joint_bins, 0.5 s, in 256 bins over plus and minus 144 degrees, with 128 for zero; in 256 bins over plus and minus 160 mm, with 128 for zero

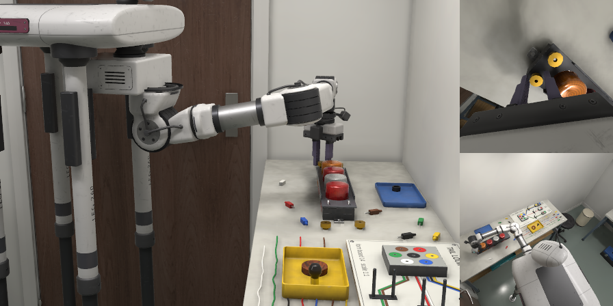R joints -1 101 -91 96 -79 89 32, 583 401 914, 0 -2 -100, 91 -42 1, 30. Torso joints 594. Base. Camera 906 -1405 1389, -31 92 -24, 95 32 0

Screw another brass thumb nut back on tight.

128 125 130 128 125 131 72 70 129 128 128 128
